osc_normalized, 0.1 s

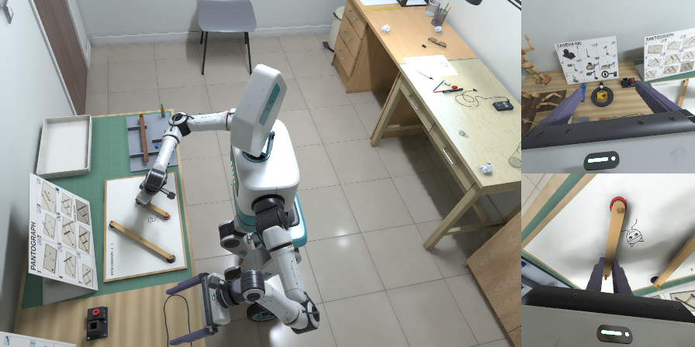R 505 -120 38, 27 -23 -94, 63 78 -1, 19. L 381 503 377, 83 0 -56, 3 -100 4, 128. Base. Camera 299 891 1510, -17 -60 -78, -98 17 8

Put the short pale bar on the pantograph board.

[0.000, 0.000, 0.000, 0.000, 0.000, 0.000, 1.00, 0.000, 0.000, 0.000, 0.000, 0.000, 0.000, -1.00, 0.000, 0.000, 0.000]
